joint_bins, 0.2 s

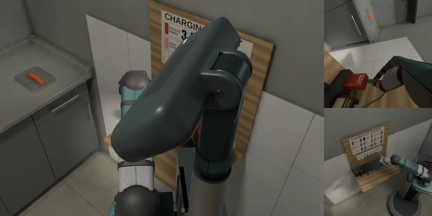R joints 90 63 75 -14 -43, 44 -756 989, -41 -41 -81, 54 -83 14, 0, tips 15 43 123, 17 53 124, 6 45 63. Torso joints 784. Base. Camera 23 441 1989, -4 -74 -67, -100 6 0

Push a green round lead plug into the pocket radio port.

128 128 129 127 128 0 128 128 128 128 128 128 128 128 128 128 128 128 128
